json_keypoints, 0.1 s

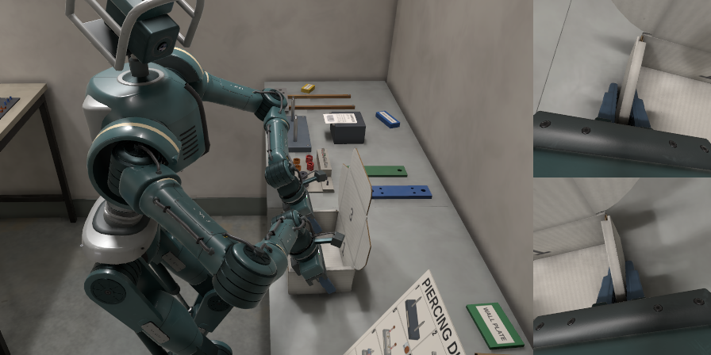R 447 -177 23, 49 1 -87, 3 -100 1, 12. L 437 48 23, 50 7 -86, 7 -100 -5, 16. Base. Camera 291 -1036 889, 1 84 -55, 100 -1 0
{"right": {"points": [388.4, -178.6, 127.8, 446.8, -161.6, 23.2, 447.9, -193.1, 23.4]}, "left": {"points": [377.7, 39.6, 126.9, 438.6, 30.7, 22.4, 436.2, 66.2, 24.0]}, "base": [0.0, 0.0, 0.000]}

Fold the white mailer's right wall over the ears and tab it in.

{"right": {"points": [389.3, -179.0, 126.8, 447.7, -162.7, 22.2, 448.8, -192.9, 22.4]}, "left": {"points": [378.6, 39.1, 125.9, 439.5, 30.3, 21.4, 437.1, 65.7, 23.0]}, "base": [0.0, -0.1, 0.000]}
